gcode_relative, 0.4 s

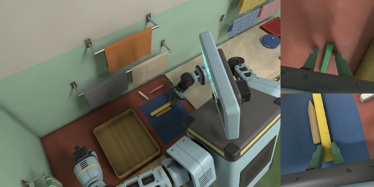R 442 -74 25, 4 51 -86, 100 -10 -1, 23. L 419 582 17, 0 0 -100, -13 -99 0, 44. Base. Camera -16 511 1220, 45 -32 -83, -61 -79 -3

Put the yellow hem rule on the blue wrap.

T1 G91 G1 X0.0 Y-0.1 Z-4.1 A0.0 B0.0 C0.0 S13.6
